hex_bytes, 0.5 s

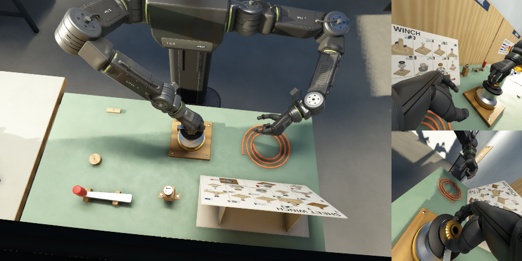R 24 902 427, 1 100 1, 95 0 -31, 38, tips 11 14 104, 21 63 105, 6 65 105, -9 36 47, -18 35 42. L 266 869 422, -77 57 28, 34 1 94, 25, tips 13 -13 105, 13 -65 106, 6 -37 62, -8 -34 55, -18 -33 50. Camera 1819, 4 91 41, 100 -4 0

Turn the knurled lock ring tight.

8088018018007F9B11B6F80E7FA801800800800800800800800800800800800800801802800800800800AEF800800800800800800800800800800800800800800800
